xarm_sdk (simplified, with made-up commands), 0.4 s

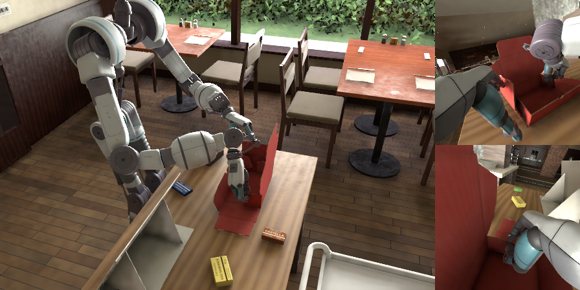R 728 -313 46, 37 0 -93, -1 -100 -1, 0, tips 24 50 132, 27 69 134, 9 56 79. L 629 -36 113, 34 -44 -83, -88 15 -44, 82, tips 22 11 153, 22 -127 153, 8 -54 93. Base. Camera 1056 -1509 1111, -30 78 -54, 94 35 -1
right.set_servo_cartesian([727.7, -313.1, 46.2, -179.6, -21.5, -0.5])
right.set_gripper_position(0)
right.move_thumb(23.6, 50.3, 131.9)
right.move_index(27.4, 68.8, 134.4)
right.move_middle(8.7, 55.6, 78.8)
left.set_servo_cartesian([629.1, -36.2, 113.0, -152.0, -19.9, -110.2])
left.set_gripper_position(584)
left.move_thumb(21.5, 11.2, 152.6)
left.move_index(21.7, -127.5, 153.5)
left.move_middle(8.4, -54.4, 92.7)
base.move(0.0, 0.0, 0.0)

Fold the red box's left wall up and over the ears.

right.set_servo_cartesian([728.0, -312.7, 45.2, -179.5, -21.5, -0.5])
right.set_gripper_position(3)
right.move_thumb(27.8, 68.1, 121.3)
right.move_index(31.4, 51.4, 123.7)
right.move_middle(8.7, 55.2, 79.0)
left.set_servo_cartesian([629.7, -45.3, 110.1, -151.0, -19.8, -108.9])
left.set_gripper_position(579)
left.move_thumb(21.3, 10.7, 152.7)
left.move_index(21.6, -127.1, 153.6)
left.move_middle(8.4, -54.4, 92.1)
base.move(0.0, -0.1, 0.0)
